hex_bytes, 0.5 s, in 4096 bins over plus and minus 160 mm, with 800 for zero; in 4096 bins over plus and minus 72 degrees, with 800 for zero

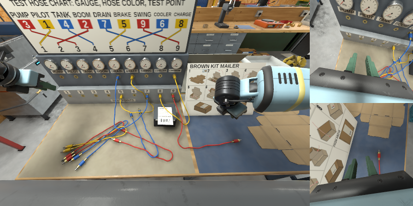R 347 405 315, 54 82 18, 41 -7 -91, 27. L -440 289 357, -1 82 57, 100 1 0, 27. Base. Head 0 47. Camera 548, 0 73 68, 100 0 0

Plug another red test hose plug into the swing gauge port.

68AB98BBE79A7FB94FC24800800800800800800C22800800800800800
